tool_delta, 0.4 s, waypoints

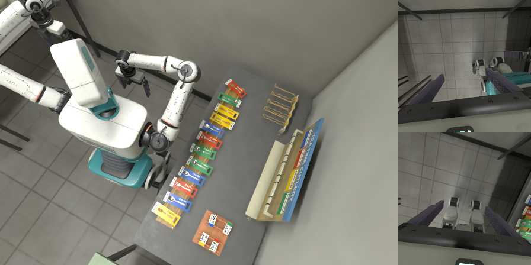R -280 1092 652, 0 100 0, 94 0 -35, 128. L -574 896 740, 0 100 1, 94 0 -35, 128. Base. Camera 1311, 5 93 35, 100 -5 0

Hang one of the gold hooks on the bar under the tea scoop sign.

R502500501500499500500 L503500501500499500500 B592500500
